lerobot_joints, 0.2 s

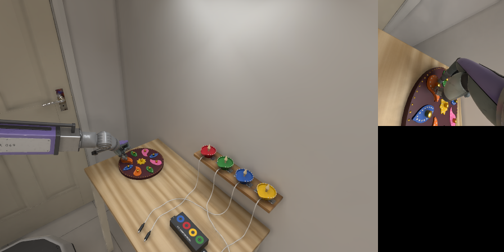R joints 13 73 55 37 -45 -99, 666 -66 41, 33 -25 -91, 55 83 -3, 0, tips 15 37 122, 16 61 122, 7 33 73, -8 29 67, -17 31 59. Torso joints 690. Base. Camera 293 -934 825, 59 61 -53, 75 -66 8
{"j1.pos": 13.1, "j2.pos": 73.0, "j3.pos": 55.2, "j4.pos": 37.3, "j5.pos": -44.8, "j6.pos": -98.8, "grip.pos": 0, "thumb_x.pos": 15.1, "thumb_y.pos": 37.2, "thumb_z.pos": 122.4, "index_x.pos": 16.4, "index_y.pos": 60.8, "index_z.pos": 122.0, "middle_x.pos": 6.8, "middle_y.pos": 32.7, "middle_z.pos": 73.3, "ring_x.pos": -7.8, "ring_y.pos": 29.3, "ring_z.pos": 66.5, "little_x.pos": -16.8, "little_y.pos": 30.8, "little_z.pos": 58.9, "t1.pos": 689.9, "forward.pos": 0.0, "left.pos": 0.0, "turn_left.pos": 0.0}

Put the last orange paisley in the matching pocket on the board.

{"j1.pos": 13.0, "j2.pos": 72.8, "j3.pos": 55.1, "j4.pos": 36.7, "j5.pos": -44.5, "j6.pos": -98.7, "grip.pos": 0, "thumb_x.pos": 16.5, "thumb_y.pos": 44.3, "thumb_z.pos": 120.2, "index_x.pos": 16.3, "index_y.pos": 55.6, "index_z.pos": 121.0, "middle_x.pos": 6.8, "middle_y.pos": 32.7, "middle_z.pos": 73.5, "ring_x.pos": -7.8, "ring_y.pos": 29.9, "ring_z.pos": 64.3, "little_x.pos": -15.9, "little_y.pos": 30.9, "little_z.pos": 60.3, "t1.pos": 689.9, "forward.pos": 0.0, "left.pos": 0.0, "turn_left.pos": 0.0}
